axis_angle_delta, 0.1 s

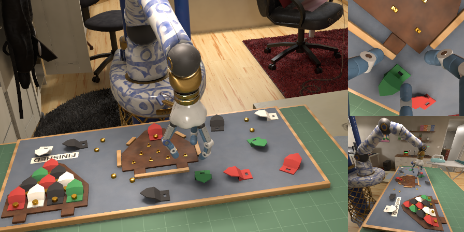R 583 71 71, -8 2 -100, -18 98 3, 58, tips 0 -41 146, 30 18 146, -31 18 146. Base. Camera 1541 -43 707, -87 7 -49, 12 99 -8

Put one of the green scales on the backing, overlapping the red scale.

position: 2.4 1.2 -0.5; rotation: 0.10 0.04 0.99 6.5; gripper: 6.2; thumb: 0.0 0.1 0.0; index: 0.3 0.2 0.0; middle: -0.3 0.2 0.0
base: 0.0 0.0 0.0
